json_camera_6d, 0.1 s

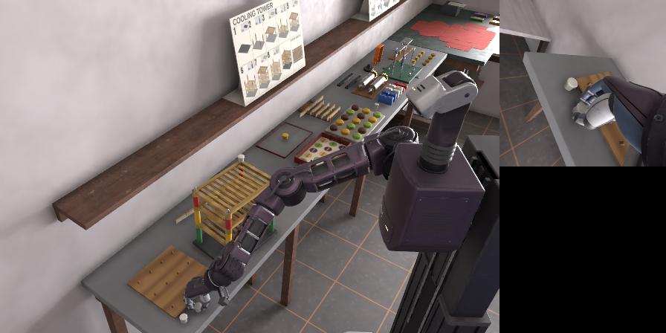R -148 401 1240, 0 79 61, -99 -7 8, 10, tips 13 27 104, 20 50 105, 5 49 105, -8 33 50, -18 33 46. Base. Camera 1090, 1 -79 -61
{"arm": {"position": [-0.148, 0.401, 1.240], "rotation": [-0.104, 0.607, -0.788, -0.995, -0.065, 0.081], "gripper": 0.010, "thumb": [0.013, 0.027, 0.104], "index": [0.020, 0.050, 0.105], "middle": [0.005, 0.049, 0.105], "ring": [-0.008, 0.033, 0.050], "little": [-0.018, 0.033, 0.046]}, "base": [0.000, 0.000, 0.000]}

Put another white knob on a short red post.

{"arm": {"position": [-0.148, 0.397, 1.237], "rotation": [-0.104, 0.607, -0.788, -0.995, -0.065, 0.081], "gripper": 0.000, "thumb": [0.014, 0.037, 0.101], "index": [0.018, 0.043, 0.103], "middle": [0.005, 0.044, 0.103], "ring": [-0.008, 0.033, 0.049], "little": [-0.018, 0.034, 0.044]}, "base": [0.000, 0.000, 0.000]}
